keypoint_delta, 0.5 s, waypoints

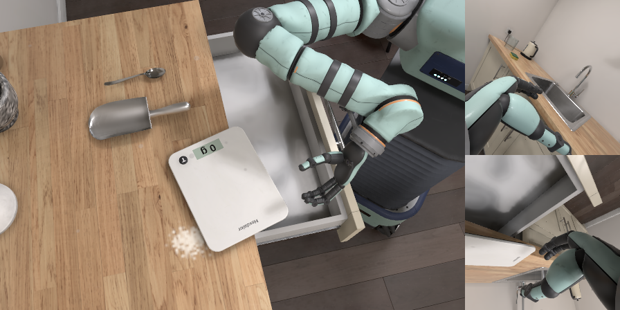R 137 713 245, -94 -2 -34, 19 81 -56, 56, tips 13 5 104, 18 73 105, 4 74 105. L 378 608 15, -98 15 12, 12 -1 99, 81, tips 13 10 103, 18 -89 104, 3 -89 105. Camera 1694, 0 92 39, 100 0 0

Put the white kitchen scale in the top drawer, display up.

R465547567517496443499534522t501500500i500500500m500500500 L500500500500500500500500500
